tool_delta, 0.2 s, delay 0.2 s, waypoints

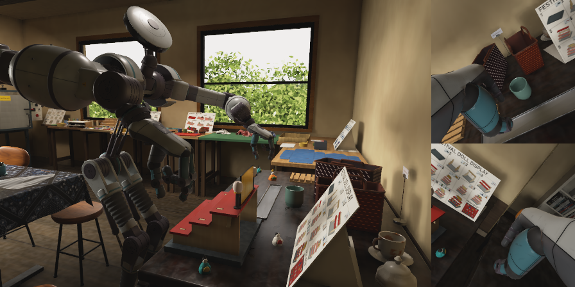R -97 205 611, 0 100 0, 94 0 -34, 19, tips 21 31 153, 22 86 155, 9 54 92. L 243 273 1382, 6 100 -2, -95 6 31, 23, tips 21 -28 153, 22 -89 155, 9 -54 93. Base. Camera 496, 0 15 99, 100 -1 0

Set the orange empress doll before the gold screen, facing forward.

R499499501500500500499t500500500i500499500m500499499 L350504544500499487501t500500500i499501500m500500500 B500500500
